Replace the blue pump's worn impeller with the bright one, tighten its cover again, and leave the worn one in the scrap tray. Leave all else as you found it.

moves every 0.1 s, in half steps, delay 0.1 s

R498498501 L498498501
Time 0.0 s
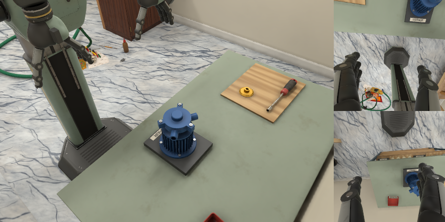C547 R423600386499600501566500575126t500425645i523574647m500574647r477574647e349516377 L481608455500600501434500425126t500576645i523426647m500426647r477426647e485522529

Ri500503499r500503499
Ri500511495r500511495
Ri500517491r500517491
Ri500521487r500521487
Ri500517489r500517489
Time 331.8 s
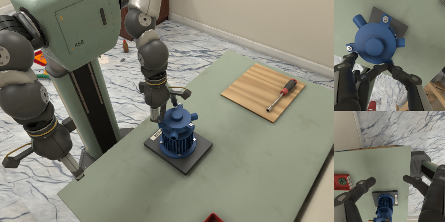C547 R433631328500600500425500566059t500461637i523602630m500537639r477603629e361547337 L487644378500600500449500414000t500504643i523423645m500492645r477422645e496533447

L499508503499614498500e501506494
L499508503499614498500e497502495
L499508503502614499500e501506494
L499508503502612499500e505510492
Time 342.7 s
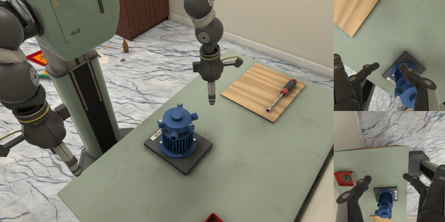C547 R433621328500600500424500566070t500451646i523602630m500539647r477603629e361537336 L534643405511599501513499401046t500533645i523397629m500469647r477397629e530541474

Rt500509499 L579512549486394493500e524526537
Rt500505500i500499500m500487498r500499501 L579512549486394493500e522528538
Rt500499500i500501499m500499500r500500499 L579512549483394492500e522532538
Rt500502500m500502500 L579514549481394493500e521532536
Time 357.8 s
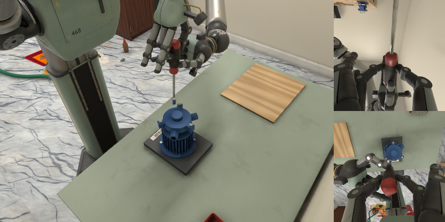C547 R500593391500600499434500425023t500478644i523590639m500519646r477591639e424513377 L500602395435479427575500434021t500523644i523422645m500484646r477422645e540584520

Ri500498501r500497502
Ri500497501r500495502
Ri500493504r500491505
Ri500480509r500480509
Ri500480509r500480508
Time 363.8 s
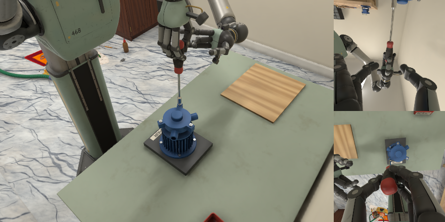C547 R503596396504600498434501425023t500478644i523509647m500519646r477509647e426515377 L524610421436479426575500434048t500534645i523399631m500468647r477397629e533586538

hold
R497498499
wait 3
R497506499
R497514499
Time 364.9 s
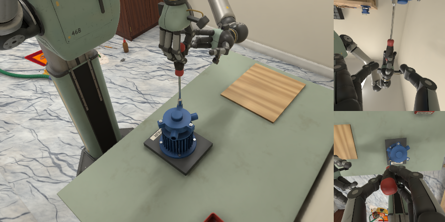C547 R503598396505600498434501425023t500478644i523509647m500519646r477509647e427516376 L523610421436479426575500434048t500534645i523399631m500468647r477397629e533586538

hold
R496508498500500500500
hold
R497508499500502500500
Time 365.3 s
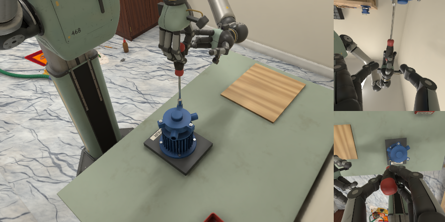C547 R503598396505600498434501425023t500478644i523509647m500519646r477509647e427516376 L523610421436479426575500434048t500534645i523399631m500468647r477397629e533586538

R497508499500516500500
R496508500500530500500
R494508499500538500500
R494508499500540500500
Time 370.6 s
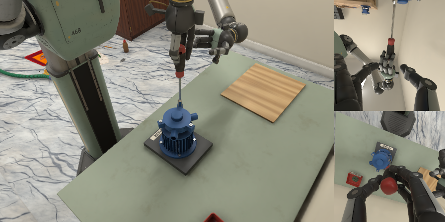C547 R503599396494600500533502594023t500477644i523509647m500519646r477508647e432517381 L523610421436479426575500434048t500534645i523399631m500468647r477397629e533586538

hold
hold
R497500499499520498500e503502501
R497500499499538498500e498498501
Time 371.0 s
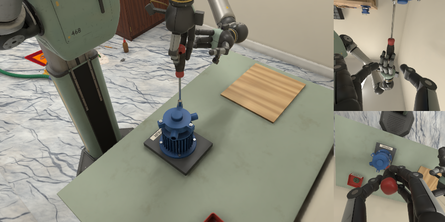C547 R503599396494600500540502591023t500477644i523509647m500519646r477508647e432517381 L523610421436479426575500434048t500534645i523399631m500468647r477397629e533586538

R497500499502544499500
R497500499502542499500
R497500499500528500500
hold
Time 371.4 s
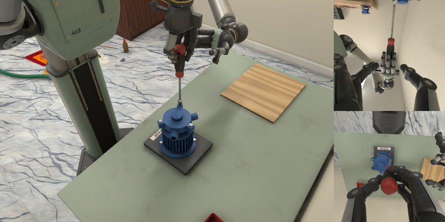C547 R503599396494600502558502581024t500477644i523509647m500519646r477508647e432518380 L523610421436479426575500434048t500534645i523399631m500468647r477397629e533586538

R497500499
hold
R496500498501504497500
R496498498501494497500
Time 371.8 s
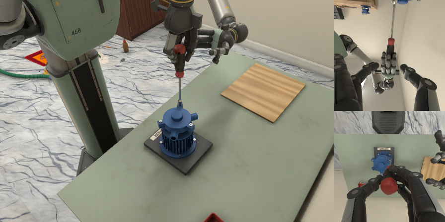C547 R503599396495600502558502581024t500477644i523509647m500519646r477508647e431518379 L524610421436479426575500434048t500534645i523399631m500468647r477397629e533586538

R497498499500482500500
R498494501500480500500
R498492501499480498500
R496490500499480498500r500501500
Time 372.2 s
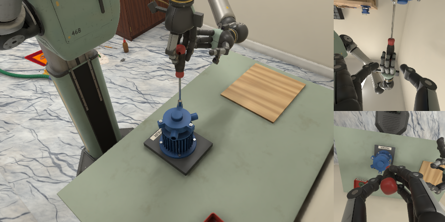C547 R503599396494600501544502590023t500478644i523509647m500518646r477507647e431517381 L524610421436479426575500434048t500534645i523399631m500468647r477397629e533586538

R496490500500482500500r500502500e497490518
R496494500500484500500r500503500
R497496499500486500500r500502499
R497496499500492500500r500501499
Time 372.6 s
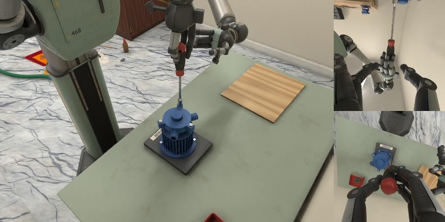C547 R503598396494600500533502594023t500478644i523509647m500519646r477509646e430515384 L523610421436479426575500434048t500534645i523399631m500468647r477397629e533586538

Rr500500499
hold
hold
R496484500
R496472500502494499500
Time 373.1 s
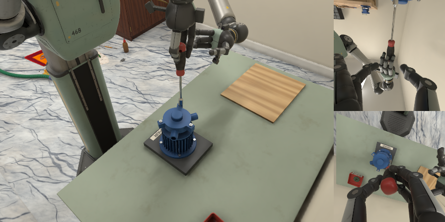C547 R503597396494600500532502595023t500478644i523509647m500519646r477509646e430514384 L524610421436479426575500434048t500534645i523399631m500468647r477397629e533586538

R498474494502474499500
R499482487502448499500
R503490482502422496500
R505496478505404497500
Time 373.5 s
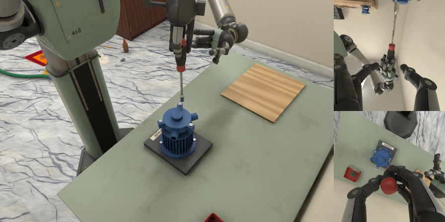C547 R504593394496600500496500600023t500478644i523509647m500519646r477509646e427511387 L524610421436479426575500434048t500534645i523399631m500468647r477397629e533586538

R504498473503394498500
R504498473502390496500
R505498475502388496500e494494506
R504496473502390496500e501502497
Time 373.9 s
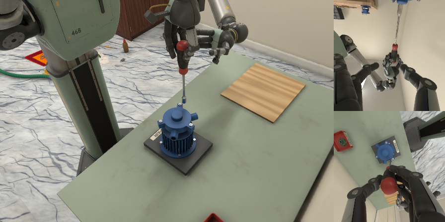C547 R506593388498600500425498566023t500478644i523509647m500519646r477509646e425509389 L524610421436479426575500434048t500534645i523399631m500468647r477397629e533586538

R504496473500390496500e503506491
R504498473500390496500e505508490
R505498475500388496500e506506491
R505498475500388496500e506508491
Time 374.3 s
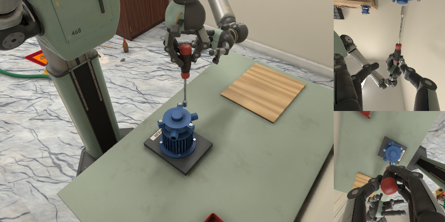C547 R508593383500600501401501489023t500478644i523509647m500519646r477509646e425510387 L524610421436479426575500434048t500534645i523399631m500468647r477397629e533586538

R504498473498390497500e507510488
R504498473497390495500e509510487
R504496473497388495500e507508488
R504498476495394496500e510510489
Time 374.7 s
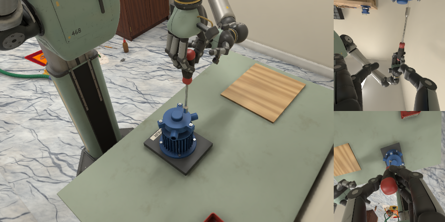C547 R509593378503600501433503426023t500478644i523509647m500519646r477509646e425511384 L524610421436479426575500434048t500534645i523399631m500468647r477397629e533586539

R503498479495404496500e510512489
R503500482496422498500e508508495
R500508488496450498500
R498518494499476498500
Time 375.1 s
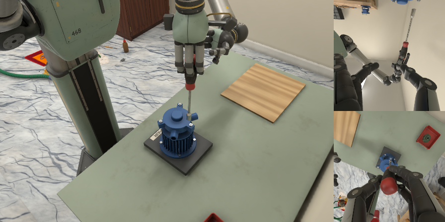C547 R511593373505600501491501400023t500478644i523509647m500519646r477509646e426512382 L524610421436479426575500434048t500534645i523399631m500468647r477397629e533586538

R497514499500490500500
R496504500500498500500
hold
R496496500
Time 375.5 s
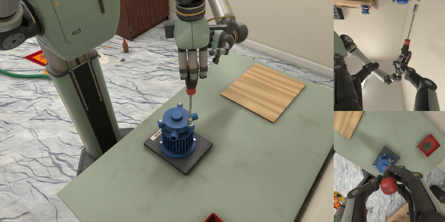C547 R511596373505600501498501400023t500478644i523509647m500519646r477509646e426512382 L524610421436479426575500434048t500534645i523399631m500468647r477397629e533586538

hold
hold
hold
R497498502501500497500
R496498505501500494500
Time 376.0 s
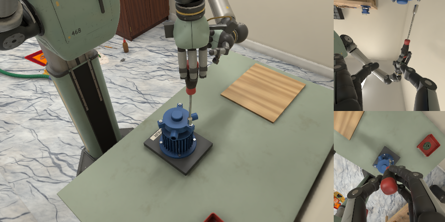C547 R511596373505600501498501400023t500478644i523509647m500519646r477509646e426512381 L524610421436479426575500434048t500534645i523399631m500468647r477397629e533586538

R496496505500500496500
hold
hold
hold
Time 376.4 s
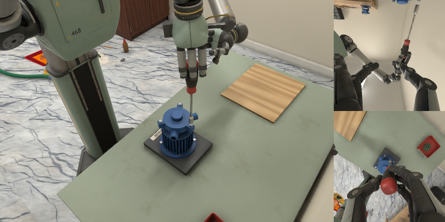C547 R511595374507600501498501400023t500478644i523509647m500519646r477509646e425512381 L523610421436479426575500434048t500534645i523399631m500468647r477397629e533586538

hold
hold
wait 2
R496506500
R494514502
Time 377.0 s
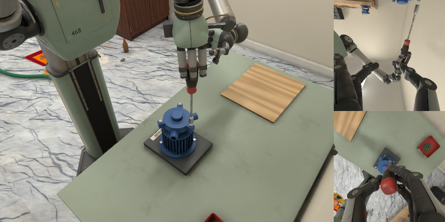C547 R511596374507600501498501400023t500478644i523509647m500519646r477509646e425512380 L523610421436479426575500434048t500534645i523399631m500468647r477397629e533586538

R496516500
R496512500
R496506500
hold
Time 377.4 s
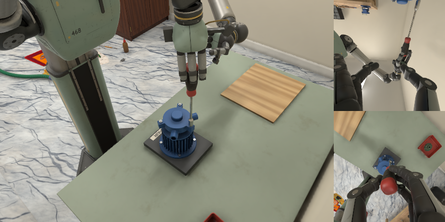C547 R511598374507600501498501400023t500478644i523509647m500519646r477509646e425513379 L523610421436479426575500434048t500534645i523399631m500468647r477397629e533586538

hold
hold
R496504498500516500500
R496504498502532499500
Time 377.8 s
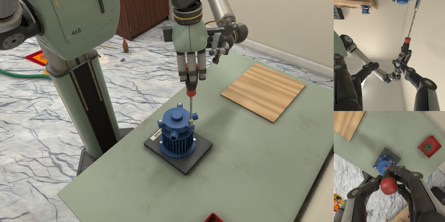C547 R511598374508600500494501400023t500478644i523509647m500519646r477509646e425513379 L523610421436479426575500434048t500534645i523399631m500468647r477397629e533586538

R496506500502540499500
R496506500500540500500
R496504500500540500500
R496506500500540500500
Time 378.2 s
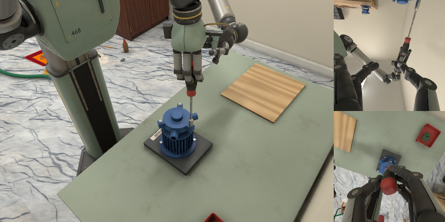C547 R511598374508600498466501406023t500478644i523509647m500519646r477509646e425514378 L523610421436479426575500434048t500534645i523399631m500468647r477397629e533586538

R494506499500540500500
R496504500500540500500
R497502499500540500500
R497498499502538499500
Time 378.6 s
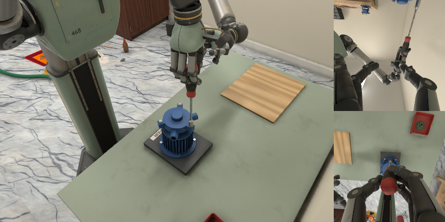C547 R511599374507600496440501420023t500478644i523509647m500519646r477509646e427515377 L524610421436479426575500434048t500534645i523399631m500468647r477397629e533586538

R496498500502538499500
R496498500500540500500
R496498500500540500500
R496498500500538500500
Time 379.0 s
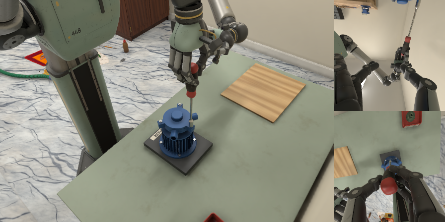C547 R511599374506600494417501444023t500478644i523509647m500519646r477509646e429517377 L524610421436479426575500434048t500534645i523399631m500468647r477397629e533586538

R496498500500538500500
R496498500502538499500
R496498500502540499500
R496498500500540500500
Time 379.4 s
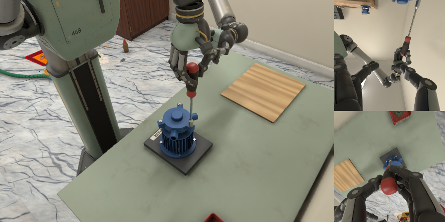C547 R511599374504600493406502467023t500478644i523509647m500519646r477509646e430519376 L524610421436479426575500434048t500534645i523399631m500468647r477397629e533586538

R496498500500540500500
R497498502500540500500
R496498500500540500500
R496498500500540500500e512506511
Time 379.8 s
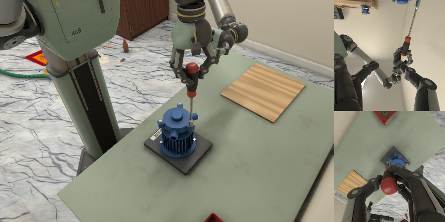C547 R511599374501600492400501499023t500478644i523509647m500519646r477510646e433520377 L524610421436479426575500434048t500534645i523399631m500468647r477397629e533586538

R496498500500538500500e509500518
R496498500500540500500
R496498500499540498500
R497498499501538497500e509502511
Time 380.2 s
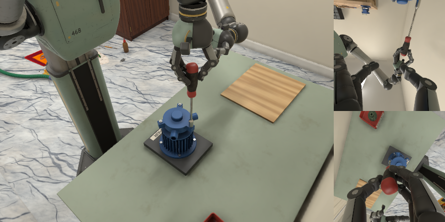C547 R511599374500600491404502527023t500478644i523509647m500519646r477510646e434521379 L524610421436479426575500434048t500534645i523399631m500468647r477397629e533586538

R496498500502526499500
hold
R496498500
hold
R497498499500506500500
